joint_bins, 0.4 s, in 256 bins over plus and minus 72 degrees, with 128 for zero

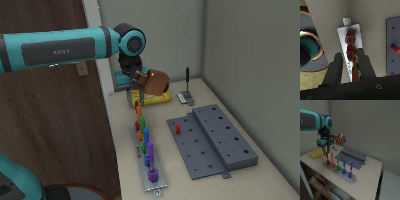R joints -17 -21 119 0 82 106, 423 114 134, 0 0 -100, 100 3 0, 28. Camera 363 -569 597, 13 82 -56, 97 -21 -8

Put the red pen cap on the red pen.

134 133 118 128 133 123 64
